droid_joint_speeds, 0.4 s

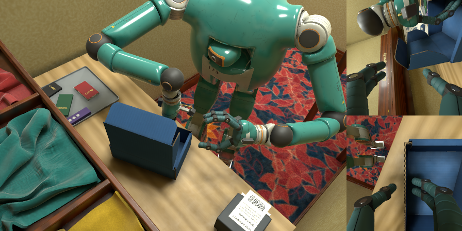R joints 83 55 -61 122 78 -95 80, 401 -120 826, 0 0 -100, 100 6 0, 32, tips 0 -25 145, 12 24 147, -12 24 146. L joints 35 41 -19 119 102 -24 -70, 487 26 976, 42 -90 12, 32 2 -95, 78, tips 0 48 145, 12 -47 147, -12 -48 147. Torso joints 417. Base. Camera 997 107 1669, -59 -22 -77, -37 93 2

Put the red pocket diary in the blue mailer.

[0.09, 0.20, 0.19, 0.13, 0.28, -0.12, -0.01, 0.42, 0.000, -0.060, -0.001, 0.000, 0.060, 0.000, 0.000, 0.060, 0.000, 0.01, 0.00, -0.01, 0.00, -0.01, 0.01, 0.01, 0.37, 0.000, 0.000, 0.000, 0.000, 0.000, 0.000, 0.000, 0.000, 0.000, 0.000, 0.000, 0.000, 0.000]
